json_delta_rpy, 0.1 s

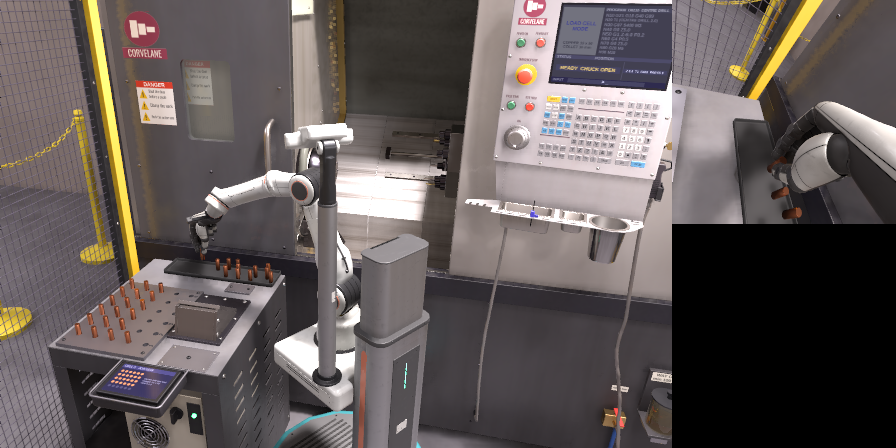R 707 146 957, 9 -1 -100, 99 -6 9, 5, tips 21 54 177, 34 79 178, 9 81 178, -14 58 83, -30 58 75. Base. Camera -1005 972 1863, 68 -61 -40, -66 -75 1

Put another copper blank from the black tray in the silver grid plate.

{"arm": {"position": {"x": -11.4, "y": 18.1, "z": 1.1}, "rotation": {"roll": -0.2, "pitch": 0.6, "yaw": 1.3}, "grip": 0.00}}
